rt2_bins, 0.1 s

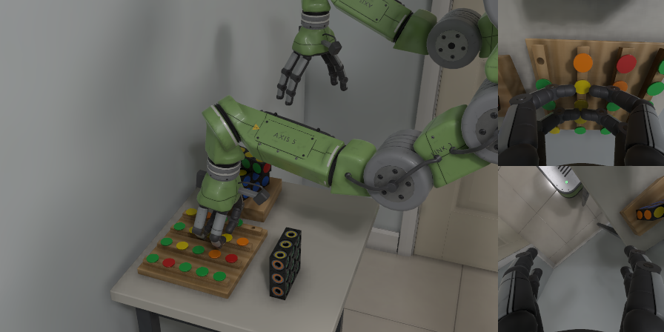R 460 -260 966, 0 0 -100, 65 76 0, 126, tips 18 -74 147, 18 74 147, -18 74 147, -18 -74 147. L 544 118 809, 13 0 -99, 4 100 1, 17, tips 18 18 131, 18 -15 131, -18 -8 128, -18 7 128. Base. Camera 156 949 1518, 31 -80 -52, -94 -35 -2

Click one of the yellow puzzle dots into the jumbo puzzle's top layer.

0 128 128 128 128 128 128 0 128 128 128 128 128 128 128 128 128 128 128 128 127 128 136 128 128 128 251 128 128 128 128 126 128 128 126 129 128 129 129 128 128 128
